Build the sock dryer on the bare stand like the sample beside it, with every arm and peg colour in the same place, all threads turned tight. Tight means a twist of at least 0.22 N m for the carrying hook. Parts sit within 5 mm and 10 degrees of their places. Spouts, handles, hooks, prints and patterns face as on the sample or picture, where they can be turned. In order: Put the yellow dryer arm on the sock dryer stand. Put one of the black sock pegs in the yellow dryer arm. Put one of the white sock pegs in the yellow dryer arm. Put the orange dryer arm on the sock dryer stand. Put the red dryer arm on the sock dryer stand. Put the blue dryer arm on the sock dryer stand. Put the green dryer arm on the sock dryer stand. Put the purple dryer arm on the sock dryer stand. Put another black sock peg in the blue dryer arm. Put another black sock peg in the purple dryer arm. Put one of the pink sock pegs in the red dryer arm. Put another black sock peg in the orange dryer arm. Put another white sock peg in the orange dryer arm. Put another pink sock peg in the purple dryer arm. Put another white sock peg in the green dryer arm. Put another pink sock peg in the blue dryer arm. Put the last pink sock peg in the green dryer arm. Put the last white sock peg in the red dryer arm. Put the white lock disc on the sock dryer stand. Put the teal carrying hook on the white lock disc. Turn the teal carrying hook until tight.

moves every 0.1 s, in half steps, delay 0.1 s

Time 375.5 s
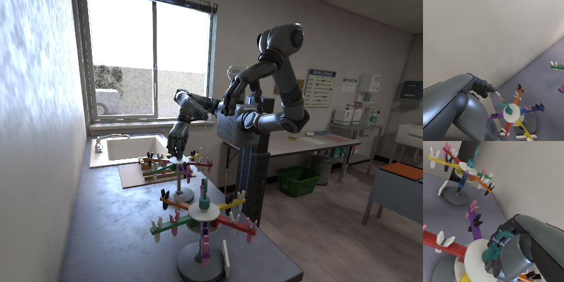C517 R470580466499600500459499409019t514530623i525566624m506566624r486562621e457527576 L525520396500600500590499544096t517513622i529394623m506393625r482393621e586533456

R499506498501554502500t511531487
R497506499501552502500i498480493
R497506499500548500500
R497504499500546500500
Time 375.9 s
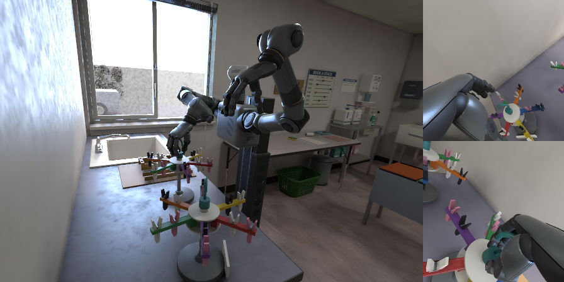C517 R470579465499600500426499433019t513530623i525566624m506566624r486562621e464524570 L525520396501600500590499544096t517513622i529394623m506393625r482393621e586533456

R497504499502544499500
R497506499502538499500
R497504499501532502500t513531487
R498504501501520502500
